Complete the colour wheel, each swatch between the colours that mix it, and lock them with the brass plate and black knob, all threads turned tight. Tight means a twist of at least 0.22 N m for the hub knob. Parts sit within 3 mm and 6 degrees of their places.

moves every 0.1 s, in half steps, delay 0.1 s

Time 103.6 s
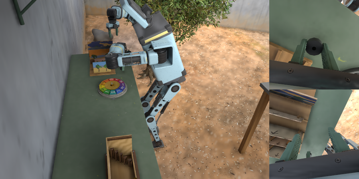C537 R448710733500600500579500562062e482680797 L467759668499600500546501411033e457695594

L473464394500452498500
L472480384500448498500e531482383
L471486382500446500500e541482383
L470484384500446500500
L470480384498446498500
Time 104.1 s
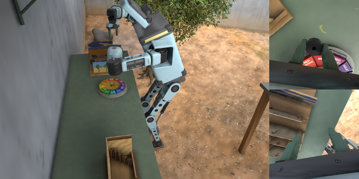C537 R448710732500600500579500562062e482679797 L460751639499600501581501441033e463689565

L472476386498448498500
L472474386500450500500
L473478392500454500500e567484424
L479500420498470500500e549492449
L487522453498486500500
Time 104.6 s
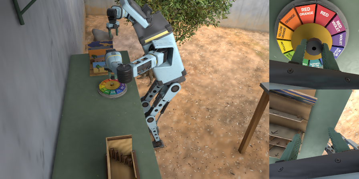C537 R448710732500600500579500562062e482679797 L453746612500600501598500480033e481686539

L495522481
hold
L500500500
hold
hold
L497502504
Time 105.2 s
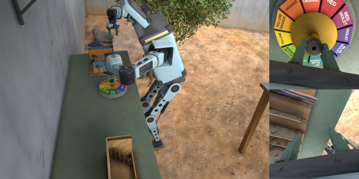C537 R448710732500600500579500562062e482679797 L452749605500600500599500486033e485687536

L497504506
L499508504
L502510502
L500510500
L500508500
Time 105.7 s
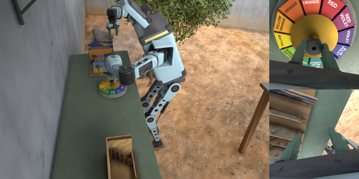C537 R448710732500600500579500562062e482679797 L451751606500600500599500486033e484688536

L500508500
L500506500
hold
hold
L500502500500524500500
L500502500500550500500
